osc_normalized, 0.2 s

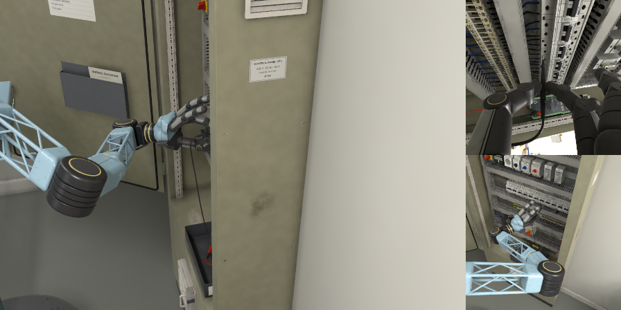R 742 -112 622, 86 -47 18, -21 -1 98, 3, tips 0 -15 175, 30 94 176, 0 12 178, -30 97 176. Camera 391 -1497 1465, 25 80 -55, 96 -29 1

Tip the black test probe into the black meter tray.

[-0.146, 0.015, -0.040, -0.010, 0.017, 0.017, 1.00, 0.000, 0.000, 0.000, 0.000, 0.000, 0.000, 0.000, 0.000, 0.000, 0.000, 0.000, 0.000]
